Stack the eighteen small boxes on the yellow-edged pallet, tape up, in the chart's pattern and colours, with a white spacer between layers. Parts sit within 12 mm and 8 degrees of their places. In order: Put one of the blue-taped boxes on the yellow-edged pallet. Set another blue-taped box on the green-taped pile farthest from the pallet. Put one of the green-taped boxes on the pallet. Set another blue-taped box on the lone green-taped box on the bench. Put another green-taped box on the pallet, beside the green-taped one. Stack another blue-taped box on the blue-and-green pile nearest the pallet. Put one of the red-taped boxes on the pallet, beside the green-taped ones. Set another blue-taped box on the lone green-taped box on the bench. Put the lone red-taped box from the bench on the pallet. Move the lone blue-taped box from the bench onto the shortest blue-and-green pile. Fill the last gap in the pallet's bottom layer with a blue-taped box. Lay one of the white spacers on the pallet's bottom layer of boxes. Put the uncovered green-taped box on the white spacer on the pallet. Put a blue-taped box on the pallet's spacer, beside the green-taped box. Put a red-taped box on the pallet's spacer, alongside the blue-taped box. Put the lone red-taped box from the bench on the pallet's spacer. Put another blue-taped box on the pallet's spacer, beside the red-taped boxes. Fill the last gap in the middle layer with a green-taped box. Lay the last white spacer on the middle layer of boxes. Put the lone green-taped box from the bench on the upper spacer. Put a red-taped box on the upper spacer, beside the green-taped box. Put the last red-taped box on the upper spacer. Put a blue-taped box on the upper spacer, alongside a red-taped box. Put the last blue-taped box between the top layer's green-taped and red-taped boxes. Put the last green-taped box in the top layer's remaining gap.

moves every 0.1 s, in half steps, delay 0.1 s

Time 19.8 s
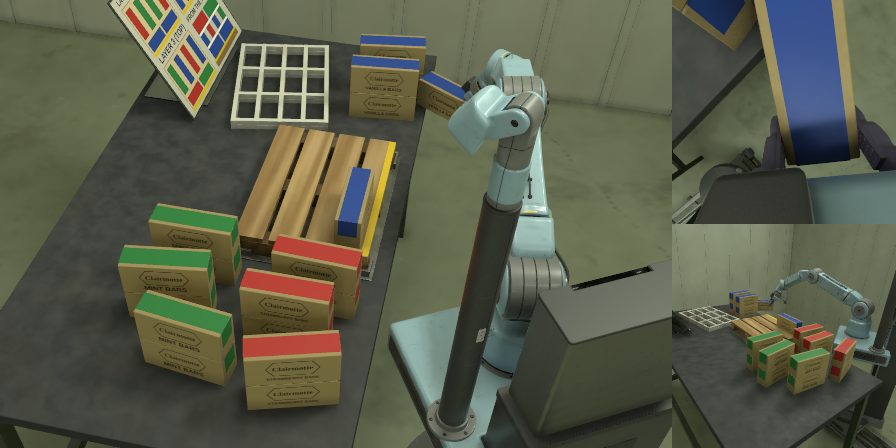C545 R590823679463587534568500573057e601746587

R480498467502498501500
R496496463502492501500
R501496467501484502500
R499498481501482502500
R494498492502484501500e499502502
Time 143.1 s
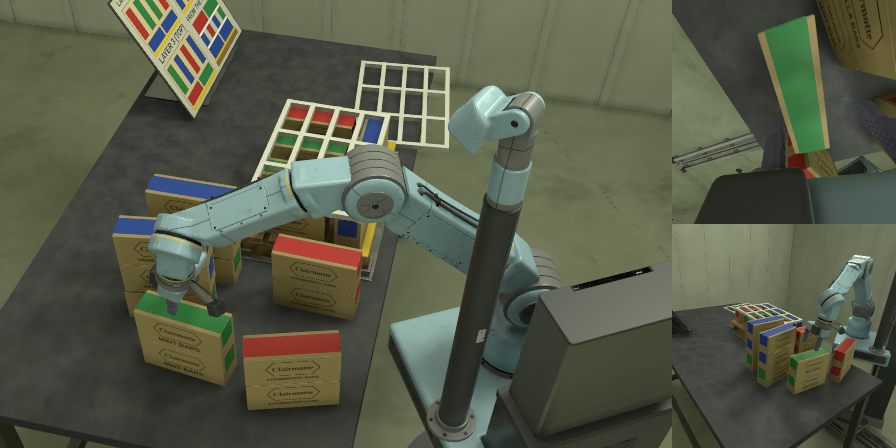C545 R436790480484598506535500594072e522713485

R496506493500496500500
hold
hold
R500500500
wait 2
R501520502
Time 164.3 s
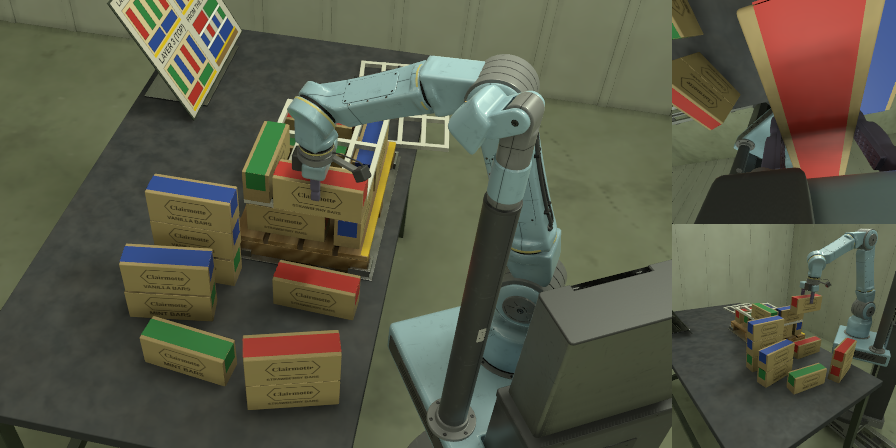C545 R500763533500600500523500597057e571683504

R512486597
R514494598500498500500
R513502599
R514510598
R513524593
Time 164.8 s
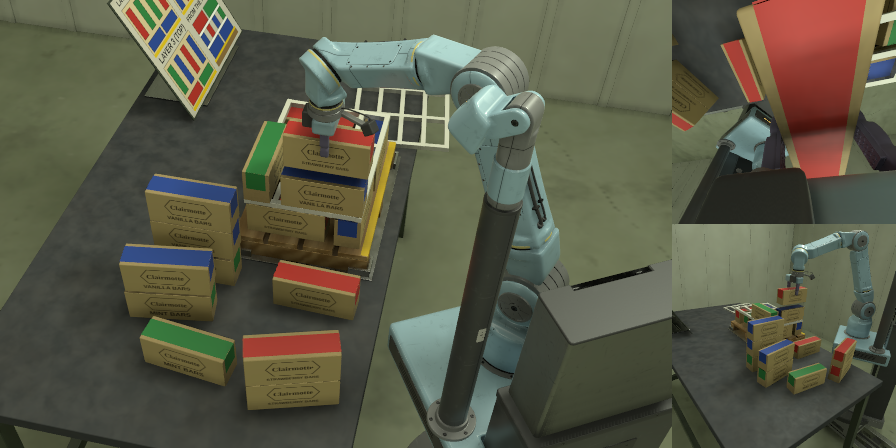C545 R504760563500600499521501598057e566687517

R512536589502498501500e470526546
R509556571
R507574550
R505572524
R503558505
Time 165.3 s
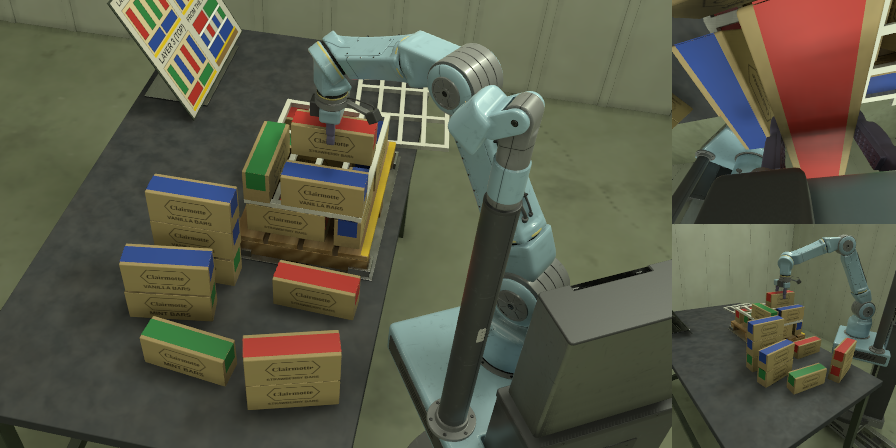C545 R506773581500600499520501598057e560693527

R501532498
hold
hold
hold
R501510498
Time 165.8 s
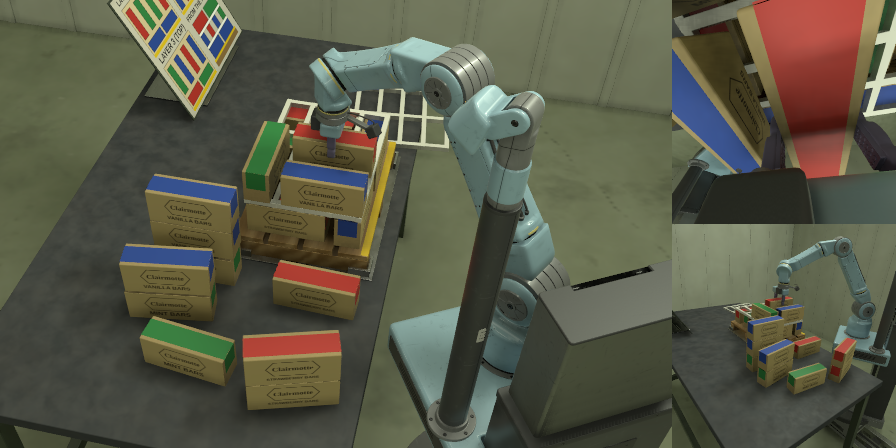C545 R507781582500600500520500598057e558695529

R501520498
R500526500
R500522500502500499500
R500512500
R500502500
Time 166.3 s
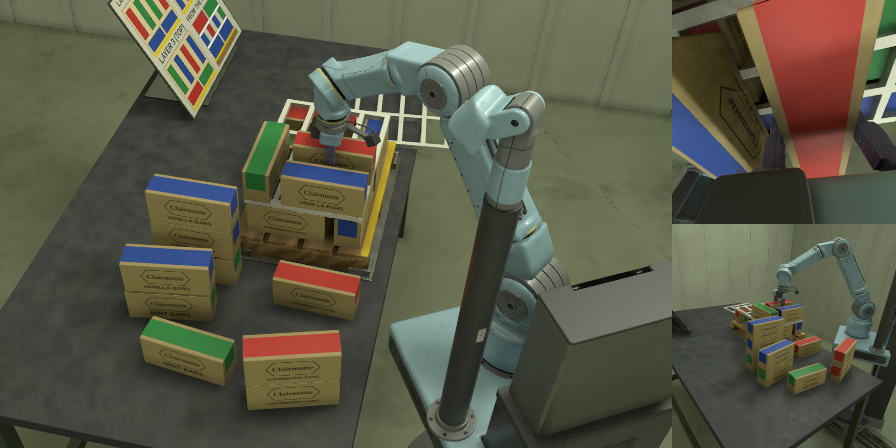C545 R507786582500600500520500598057e556696530

hold
hold
R500504500500500500515
hold
hold
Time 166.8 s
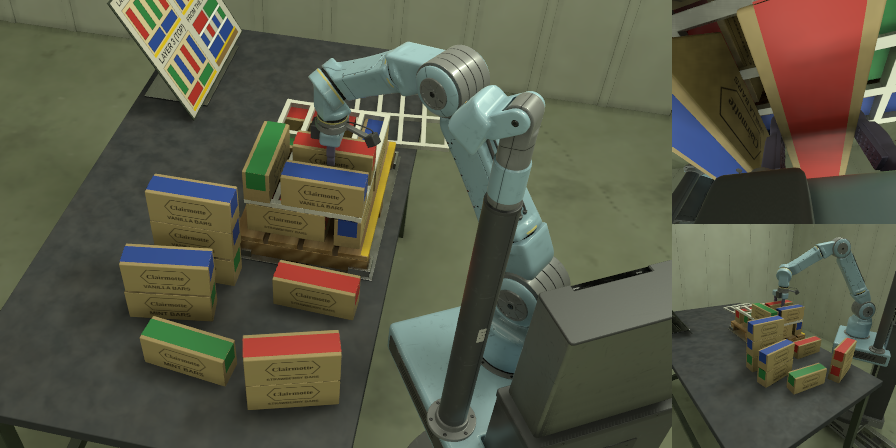C545 R507787582500600500520500598067e556696530

hold
hold
hold
R501488498
R499468496
R496444486
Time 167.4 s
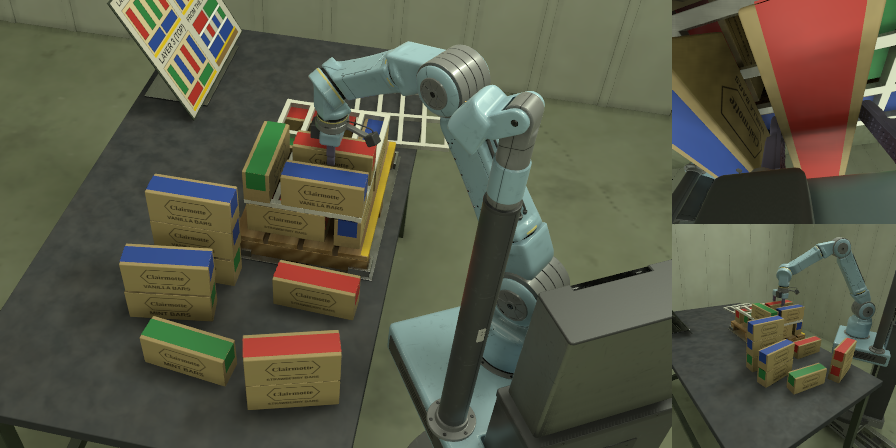C545 R507785582500600500520500598072e556696530

R489426474
R480428453
R469446427
R461470410498502499500
R459488403
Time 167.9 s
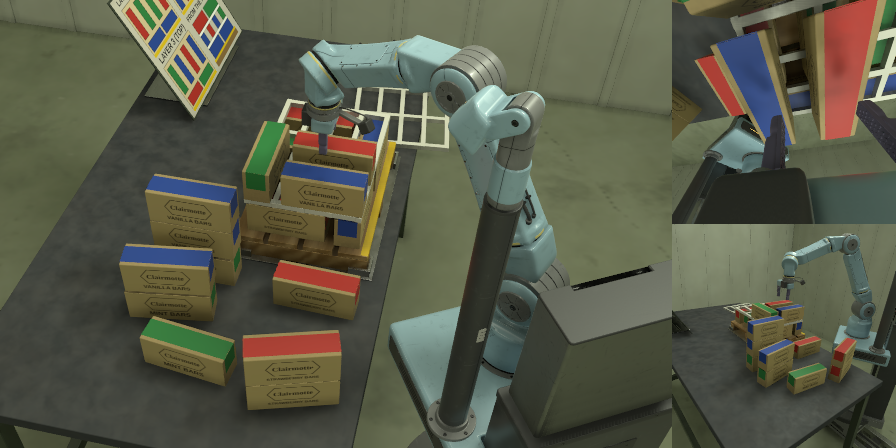C545 R501768569500600500521500598072e561690521

R461502404500502500500
R462512402
R460522401
R461532405500502500500
R466546415
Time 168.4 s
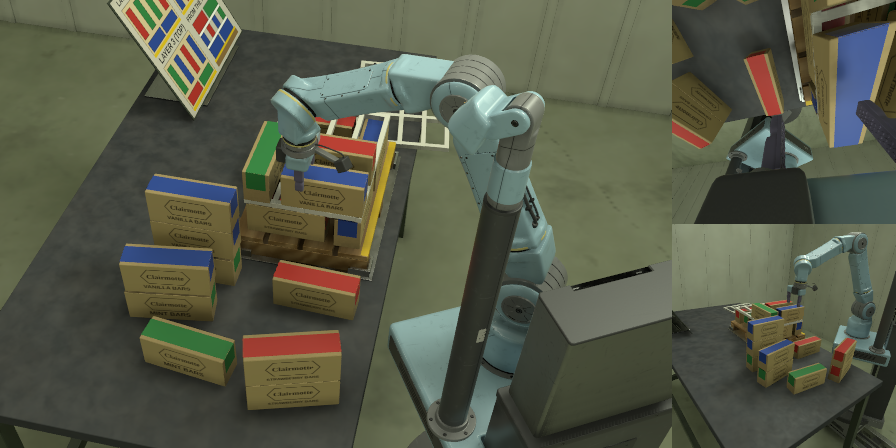C545 R490771542500600500522500598072e559688511

R467558418
R472574430
R479584450500502500500e451524488
R486596469e445530495
R495602488
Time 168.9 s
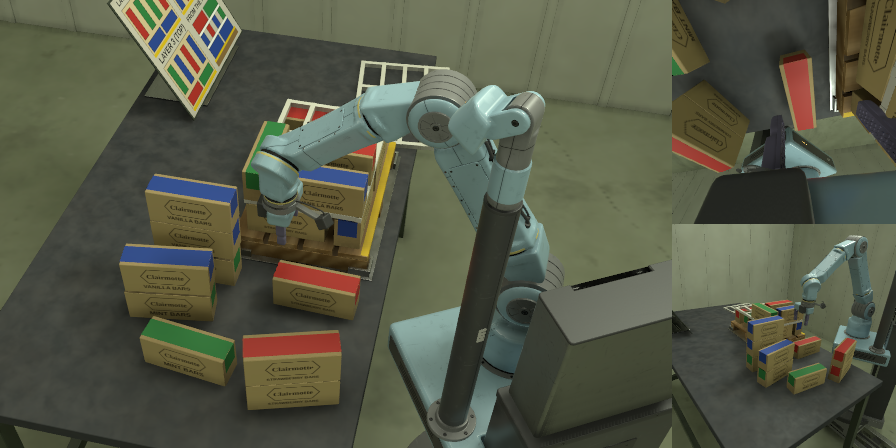C545 R483793523500600500524500597072e546694506

R501596498
R502578501
R502552501
R500524500
hold
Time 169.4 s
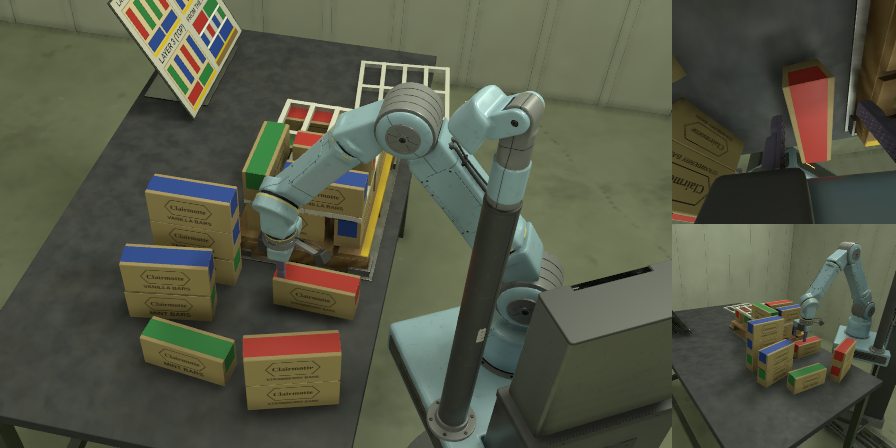C545 R483811523500600500524500597072e537701509

hold
hold
hold
R498520499
R496540499
R498548499
